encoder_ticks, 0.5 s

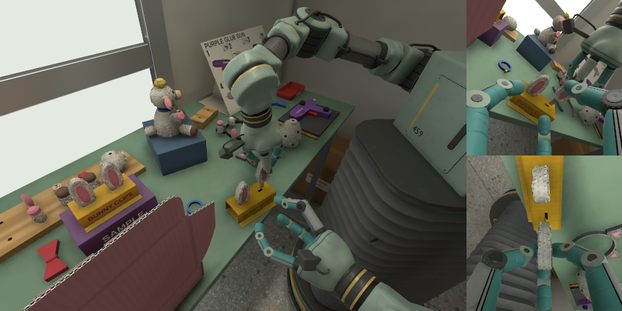R joints 106 1 -104 68 -100 118 -69, 486 22 129, -24 -12 -96, 7 -99 10, 13, tips 0 -14 146, 13 8 146, -12 6 146. L joints 12 32 6 126 -117 72 -65, 484 174 132, 59 -80 -14, -17 -29 94, 56, tips 0 36 147, 31 -18 147, -31 -18 146. Torso joints 256. Base. Camera 574 430 516, -1 -75 -66, -100 0 2
3259,2054,866,2821,912,3394,1266,13,0,-14,146,13,8,146,-12,6,146,2188,2407,2121,3486,713,2871,1312,56,0,36,147,31,-18,147,-31,-18,146,256,0,0,2048

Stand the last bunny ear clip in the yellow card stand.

3254,2053,867,2822,911,3389,1265,0,0,-10,145,9,4,144,-9,4,145,2188,2406,2122,3486,714,2871,1311,56,0,36,146,31,-18,147,-31,-18,146,257,0,0,2048
